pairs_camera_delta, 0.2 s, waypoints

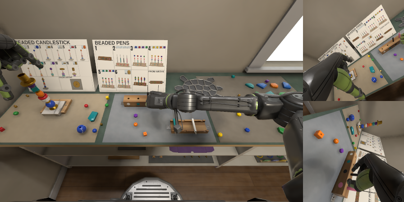R 12 14 621, -4 1 100, -100 -8 -4, 14, tips 15 27 124, 15 67 125, 6 44 74, -10 40 66, -21 39 59. L -318 -58 307, 0 64 77, 0 77 -64, 72, tips 15 12 123, 16 -105 124, 6 -44 75, -10 -40 67, -21 -39 60. Base. Head 0 50. Camera 566, 0 -64 -77

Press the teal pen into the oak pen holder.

R: position x=+14 y=+8 z=-6 rotation rx=-10.1 ry=+0.1 rz=+0.0 grip=-1 thumb thumb_x=+0 thumb_y=+0 thumb_z=+0 index index_x=+0 index_y=+0 index_z=+0 middle middle_x=+0 middle_y=+0 middle_z=+0 ring ring_x=+0 ring_y=+0 ring_z=-1 little little_x=+0 little_y=+0 little_z=+0 | L: position x=+0 y=+0 z=+0 rotation rx=+0.1 ry=+0.0 rz=+0.0 grip=+1 thumb thumb_x=+0 thumb_y=+0 thumb_z=+0 index index_x=+0 index_y=+0 index_z=+0 middle middle_x=+0 middle_y=+0 middle_z=+0 ring ring_x=+0 ring_y=+0 ring_z=+0 little little_x=+1 little_y=+0 little_z=+1 | base forward=+0 left=+0 turn_left=+0.0
